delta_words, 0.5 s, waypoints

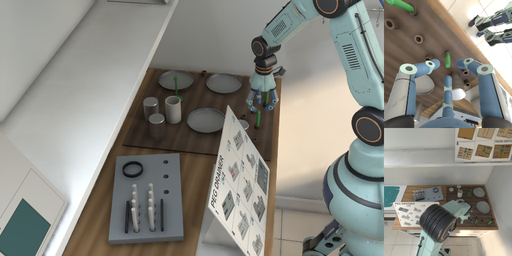R 229 1035 1378, -1 100 0, 6 0 -100, 38, tips 0 -27 146, 23 14 146, -23 14 147. Base. Camera 1148, -1 64 77, 100 2 0

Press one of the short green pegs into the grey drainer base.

R left 2 down 13 near 1 tipaway 0 close 22t500511500i490494500m511494500 B500500500
